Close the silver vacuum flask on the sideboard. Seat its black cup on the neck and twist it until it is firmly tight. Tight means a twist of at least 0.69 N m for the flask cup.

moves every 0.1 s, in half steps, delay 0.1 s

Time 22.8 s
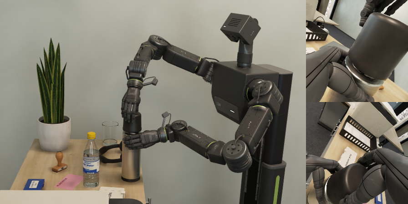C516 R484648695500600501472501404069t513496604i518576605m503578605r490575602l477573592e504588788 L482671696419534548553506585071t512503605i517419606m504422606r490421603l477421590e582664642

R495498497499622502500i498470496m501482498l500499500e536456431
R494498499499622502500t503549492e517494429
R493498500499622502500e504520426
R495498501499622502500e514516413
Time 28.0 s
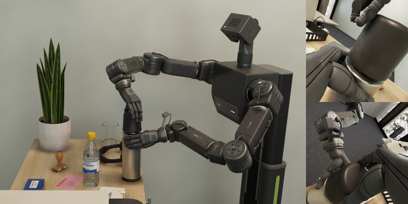C516 R483647696500600500567500426081t512491604i518584606m504590605r489590602l477585587e500608777 L482671696419534548553506585071t512503605i518418606m503422606r489421603l477421590e582664642

R502500501500510500500m500496499r500495500l500497502
R502500501500514500500m500495500r500495500l500496502
R503500502500532500500m500494501r500495500e498486527
R503498502500554500500m500494500r500495500l500497501
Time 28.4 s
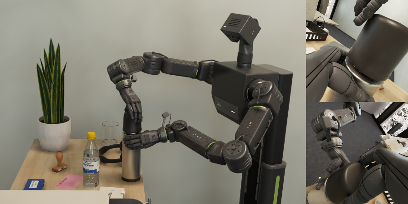C516 R483648696500600500562500422081t512489603i518586605m504584605r489584602l477583589e500608778 L482671696419534548553506585071t512503605i518418606m503422606r489421603l477421590e582664642

R502498501500584500500m500495500r500495500l500497501
R503498499499608502500t500516503i500497501m500498500r500498500l500499500e510438557
R504498498499622502500t501535503i500487503m500493500
R504498498497624501500t503551496i499477503m500488500l500501500e542380508
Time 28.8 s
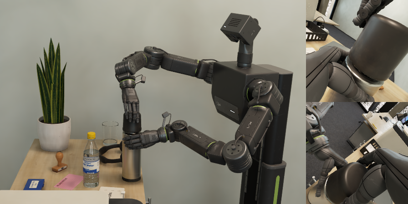C516 R483648696500600502523502403079t513491603i518585606m504580605r489578602l477579590e500602787 L482671696419534548553507585071t512503605i518418606m503422606r489421603l477421590e582664642

R504498498497612501500t504551493i499474502m500484499
R501498498497596501500t504549492m500482499l500499501e545412467
R501498498497572501500t505548492m500482498
R500498500497554501500e517476475
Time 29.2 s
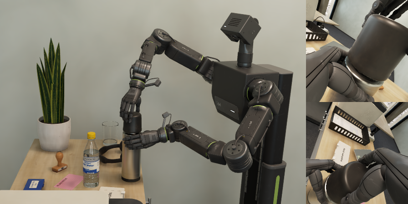C516 R484648696500600501456501410070t511499605i518581607m504581605r489579602l477580590e507582787 L482671696419534548553506585071t512503605i518418606m503422606r489421603l477421590e582664642

R500498500497544501500m500481498e507492481
R500498500499540502500
R501498498499538502500
R501498498499536502500
